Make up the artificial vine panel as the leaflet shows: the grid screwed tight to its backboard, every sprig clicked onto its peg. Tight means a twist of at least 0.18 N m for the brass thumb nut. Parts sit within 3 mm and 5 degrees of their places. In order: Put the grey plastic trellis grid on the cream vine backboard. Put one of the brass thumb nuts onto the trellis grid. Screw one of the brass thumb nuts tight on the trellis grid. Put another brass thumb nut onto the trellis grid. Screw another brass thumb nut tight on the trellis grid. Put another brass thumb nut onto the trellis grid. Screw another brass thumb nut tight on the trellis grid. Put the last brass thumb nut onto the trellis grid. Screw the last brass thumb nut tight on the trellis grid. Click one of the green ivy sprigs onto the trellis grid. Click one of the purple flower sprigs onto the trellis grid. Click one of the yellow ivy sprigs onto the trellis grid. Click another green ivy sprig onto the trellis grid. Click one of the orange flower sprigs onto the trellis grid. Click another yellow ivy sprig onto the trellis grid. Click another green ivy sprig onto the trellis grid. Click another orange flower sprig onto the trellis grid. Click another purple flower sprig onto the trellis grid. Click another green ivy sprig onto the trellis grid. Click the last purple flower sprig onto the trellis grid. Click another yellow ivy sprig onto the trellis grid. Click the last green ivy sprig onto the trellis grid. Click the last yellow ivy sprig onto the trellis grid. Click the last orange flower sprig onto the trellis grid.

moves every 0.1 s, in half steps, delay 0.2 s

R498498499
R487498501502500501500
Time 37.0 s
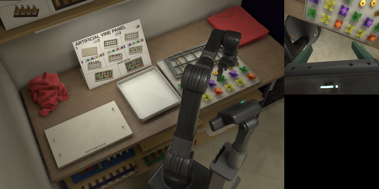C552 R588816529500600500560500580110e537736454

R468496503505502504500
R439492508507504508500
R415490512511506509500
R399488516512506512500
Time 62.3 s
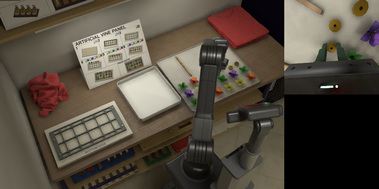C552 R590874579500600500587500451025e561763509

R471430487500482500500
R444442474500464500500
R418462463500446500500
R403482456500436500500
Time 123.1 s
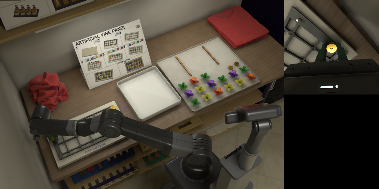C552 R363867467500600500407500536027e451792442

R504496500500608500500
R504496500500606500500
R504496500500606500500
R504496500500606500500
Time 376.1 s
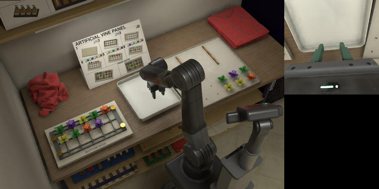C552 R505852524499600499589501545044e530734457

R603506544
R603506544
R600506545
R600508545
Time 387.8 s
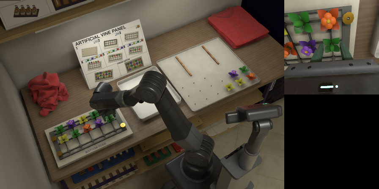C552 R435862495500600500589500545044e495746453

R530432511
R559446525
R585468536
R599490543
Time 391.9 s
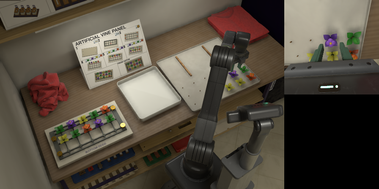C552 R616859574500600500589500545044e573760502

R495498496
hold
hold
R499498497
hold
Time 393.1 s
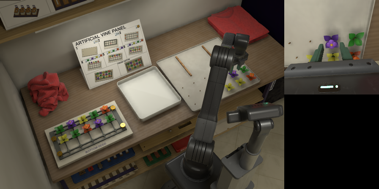C552 R615863573500600500589500545044e573761503

R499512497
hold
hold
R498496499502500501460
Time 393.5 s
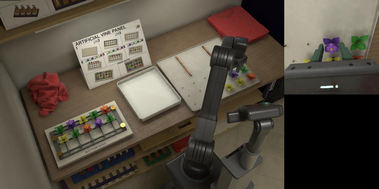C552 R615868573500600499589500546044e574762505

R498498499502500501460
R499498497500500500460
hold
R501498498501500498490
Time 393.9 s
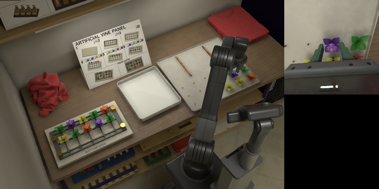C552 R615868574499600500589500546044e574762505

R501498498501500498490
R499498497500500500490
hold
hold
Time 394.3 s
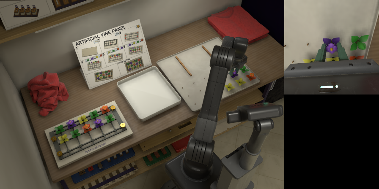C552 R615868573500600500589500546029e574762505

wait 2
R498478499
R495458496
R478444486
R457446474
R430462462
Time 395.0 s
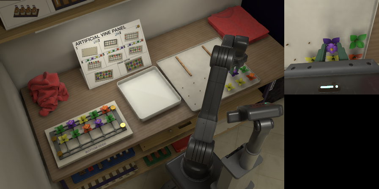C552 R615864573500600500589500546029e573760503

R409484450
R400496444
R398496443
R398496443
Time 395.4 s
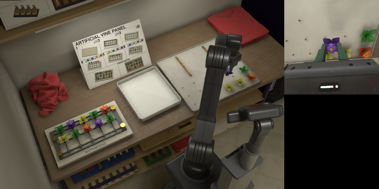C552 R601856566500600500589500546029e565751494

R398496445
R400496444
R400496444
R400496444
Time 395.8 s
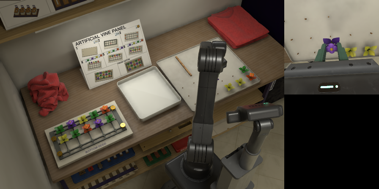C552 R579856554500600500589500546029e554743483

R398496445
R398496445
R400496444
R400498444
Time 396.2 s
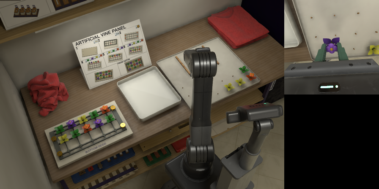C552 R558855543500600500589499546029e545738472

R399498446
R398496445
R398496445
R399496446
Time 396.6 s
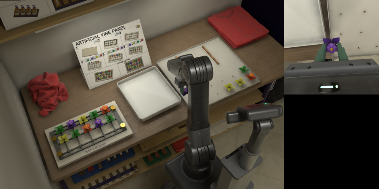C552 R536855531501600500589499546029e539734462

R399498446
R399496446
R399496446
R399496446
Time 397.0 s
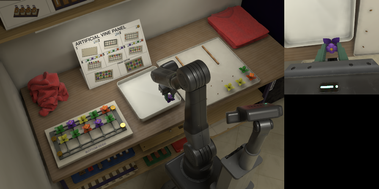C552 R515855519501600500589499546029e534733454

R397498447
R397498447
R399498448
R399496448
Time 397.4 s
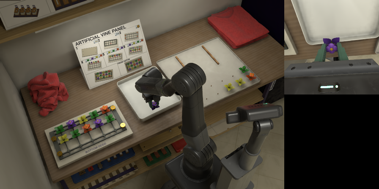C552 R496854509501600500589499546029e529733450

R397496447
R398496445
R399498448
R399498448
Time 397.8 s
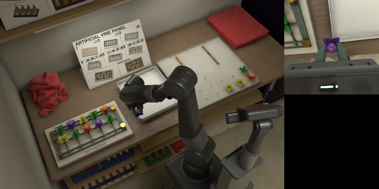C552 R471854496501600501589499546029e522734447

R399496448
R397496447
R399496448
R399498448
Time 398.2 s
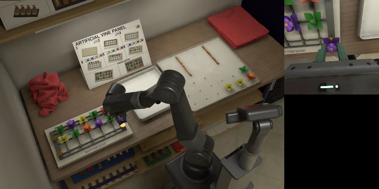C552 R450853485500600500589499546029e511737445

R401496447
R399496446
R401496447
R401498447499498502500
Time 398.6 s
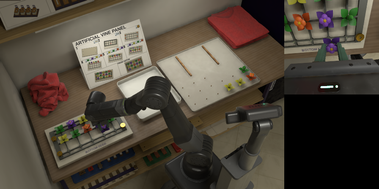C552 R428853473501600500589499546029e498742442

R401496447
R401496447
R403498447
R412500451
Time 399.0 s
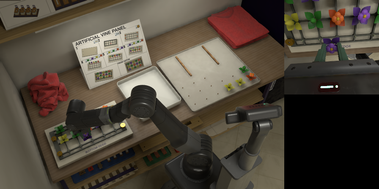C552 R406852462500600500589500546029e485750438

R425504457
R452514474
R481520489
R497512497
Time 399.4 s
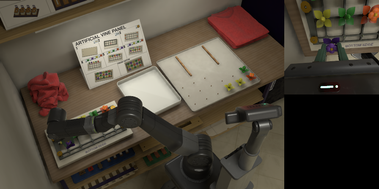C552 R387853451500600500589500546029e472761433

R503504499
hold
hold
hold
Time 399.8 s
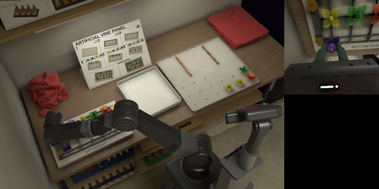C552 R384856450500600500589500546029e469764433

hold
R504498500
R505498502
hold
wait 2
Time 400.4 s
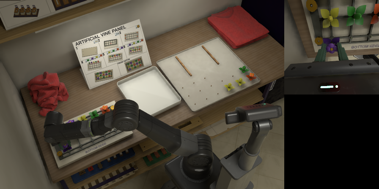C552 R384856450500600500589500546029e469764433

R503508499
R502516501500502500500
R502520501
R502518501
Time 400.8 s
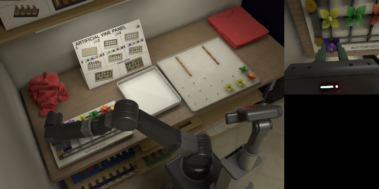C552 R384857450500600500589500546029e469764433

R504516500
R503514499
R503508499
R503504499500500500500
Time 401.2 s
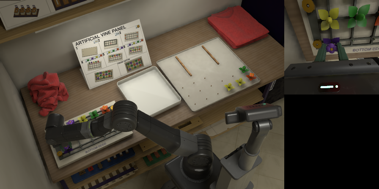C552 R384861450500600500589500546029e468765433

R503500499
R503496499
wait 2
R503498499
R503500499501500498515
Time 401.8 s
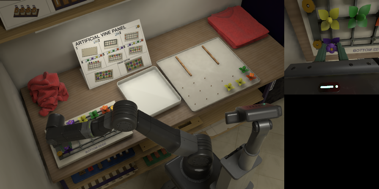C552 R384861450499600500589501546029e468765433

hold
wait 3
R504498500500500500500
R504498500
hold
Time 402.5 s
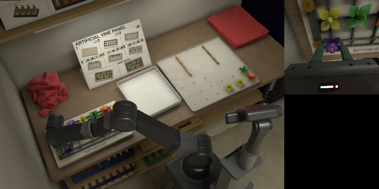C552 R384862450500600500589500546044e468765433

hold
R502478501
R504458502
R514438504
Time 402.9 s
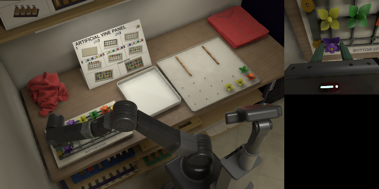C552 R384861450500600500589500546044e468765433

R530430511
R559444525
R585466536
R597486542
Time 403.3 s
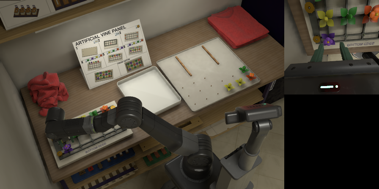C552 R388849452499600500589501546044e473760434

R601498544
R603506544
R605504545
R605504545
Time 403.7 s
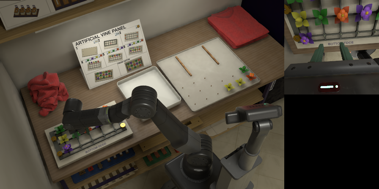C552 R409847461499600500589501546044e487748437

R603504544
R603504544
R602504546
R602506546
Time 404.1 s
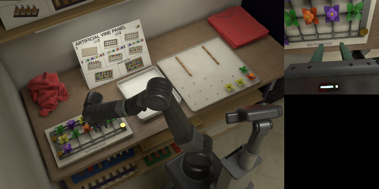C552 R431848471499600500589501546044e502740440

R603506544
R603504544
R604504547
R604506547
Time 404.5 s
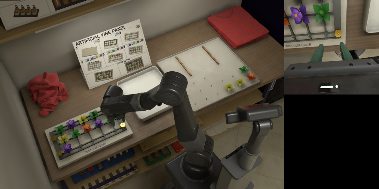C552 R452849481499600500589501546044e515736442

R603506544
R601504544
R602504546
R602504546
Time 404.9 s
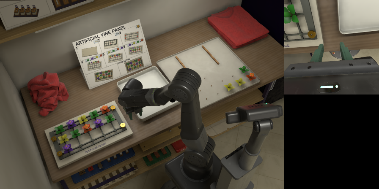C552 R474851490499600499589501546044e526733443

R602504546
R602506546
R602506546
R601506548
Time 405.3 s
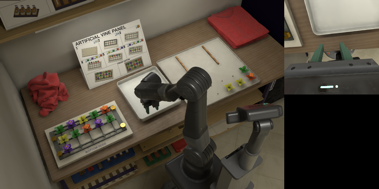C552 R496852500499600499589501546044e534731443

R602506546
R602506546
R602504546
R601504548
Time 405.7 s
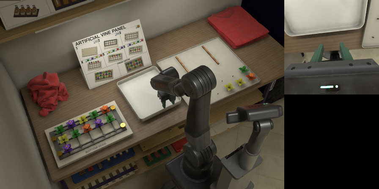C552 R518853510499600499589502546044e539731445

R601506548
R601506548
R601506548
R602504546
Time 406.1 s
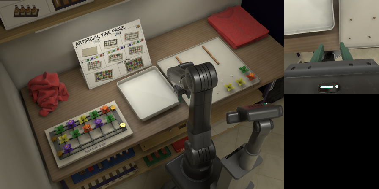C552 R540855519499600499589502546044e542732452

R602504546
R602506546
R601506548
R603504549
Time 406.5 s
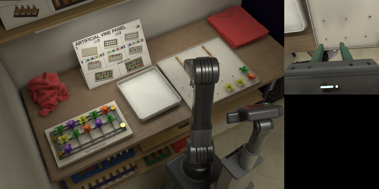C552 R559856528499600500589501546044e546734461

R603504549
R602506546
R600506545
R595504543
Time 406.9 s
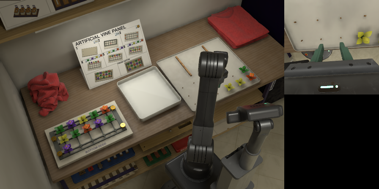C552 R583857539499600500589501546044e554738473

R586504539
R564502529
R540502518
R519500506
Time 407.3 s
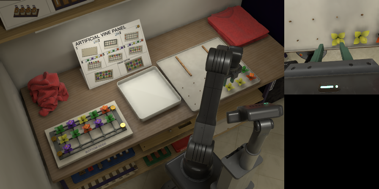C552 R603859548499600500589501546044e564744483

hold
R498498499
hold
hold
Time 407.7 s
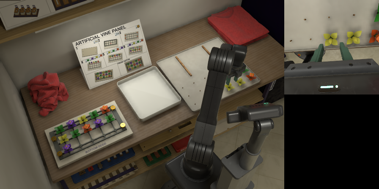C552 R607859549499600500589501546044e567746486

hold
R497498497
R495500496
hold
hold
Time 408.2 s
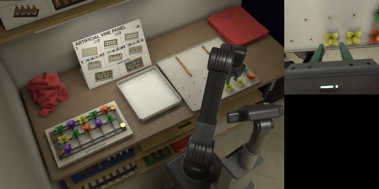C552 R606859549499600500589501546044e567746485

R498498499
hold
R498502499
R498514499
R497526501501502498500
R497532501
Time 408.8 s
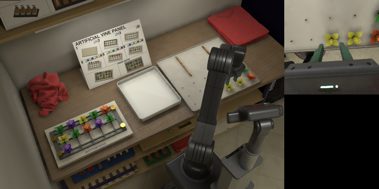C552 R606859549499600500589501546044e567746486

R498530499
R499526497
R499518497
hold
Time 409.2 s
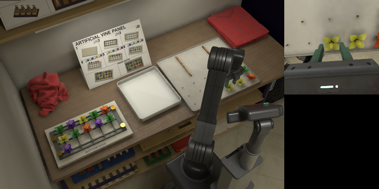C552 R606866550500600500589500545044e567748489

R498500499
R498498499502500501460
R498498499500500500460
R501498498500500500460
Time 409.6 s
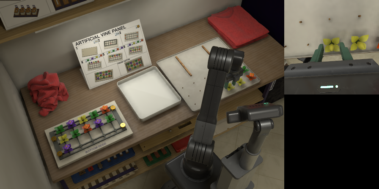C552 R605868550500600500589500545044e568749490

R499498497500500500460
R499498497500500500479
hold
hold
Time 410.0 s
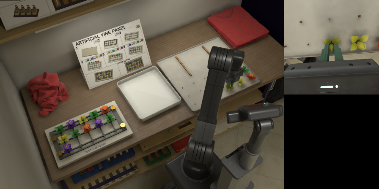C552 R605868550500600500589500545012e568749490

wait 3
R499480497
R497460497
R481446489
R460448482
R433464469
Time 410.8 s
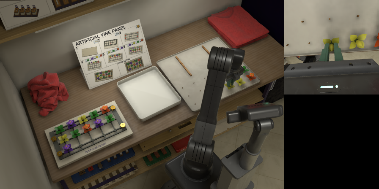C552 R605864550500600500589500545012e567747488

R411484460
R400494455
R398496454
R400496455
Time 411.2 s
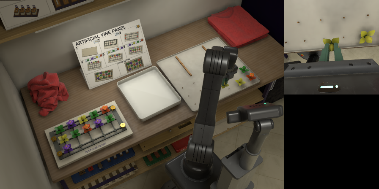C552 R592856544500600500589500545012e559741478

R400496455
R400496455
R398496454
R400496455
